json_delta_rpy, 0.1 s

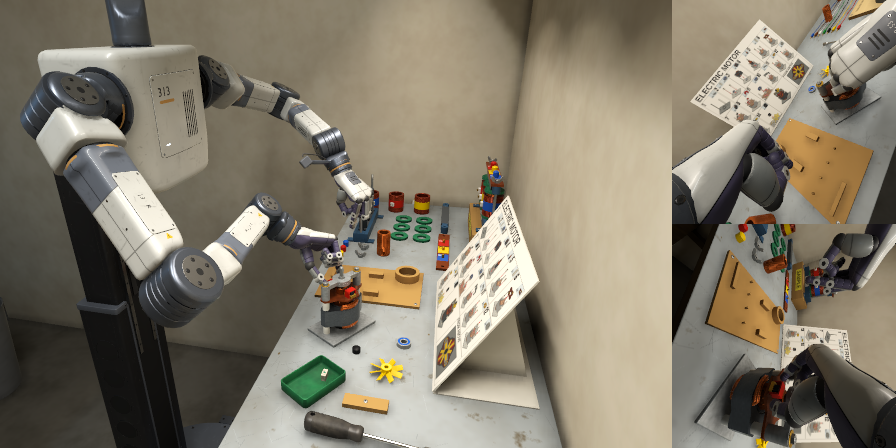R 437 43 117, 51 -30 -80, 55 84 4, 18, tips 15 24 124, 15 69 126, 7 44 68, -10 41 60, -21 39 55. L 441 250 167, -2 1 -100, -87 50 2, 0, tips 21 -44 81, 18 -47 124, 6 -44 75, -10 -40 66, -22 -39 59. Base. Camera 668 -846 644, -22 89 -39, 97 24 -1

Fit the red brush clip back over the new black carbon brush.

{"right": {"position": {"x": -0.1, "y": 0.0, "z": 2.9}, "middle": {"middle_x": 0.0, "middle_y": -0.3, "middle_z": 1.3}, "ring": {"ring_x": 0.0, "ring_y": -0.1, "ring_z": 2.4}}}
